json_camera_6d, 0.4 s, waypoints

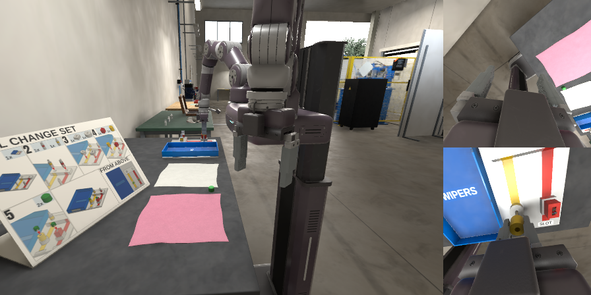R -110 -97 1348, -2 96 29, -8 -29 95, 29. L 78 46 420, -1 96 28, -73 -20 66, 94. Base. Camera 1236, 1 -96 -29
{"right": {"position": [-0.110, -0.097, 1.348], "rotation": [-0.997, 0.008, -0.078, -0.077, -0.294, 0.953], "gripper": 0.029}, "left": {"position": [0.078, 0.046, 0.420], "rotation": [-0.688, 0.198, -0.698, -0.726, -0.202, 0.658], "gripper": 0.094}, "base": [0.000, 0.000, 0.000]}

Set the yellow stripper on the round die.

{"right": {"position": [-0.110, -0.079, 1.353], "rotation": [-0.997, 0.018, -0.076, -0.078, -0.300, 0.951], "gripper": 0.000}, "left": {"position": [0.077, 0.046, 0.420], "rotation": [-0.688, 0.199, -0.698, -0.726, -0.203, 0.657], "gripper": 0.094}, "base": [0.000, 0.000, 0.000]}
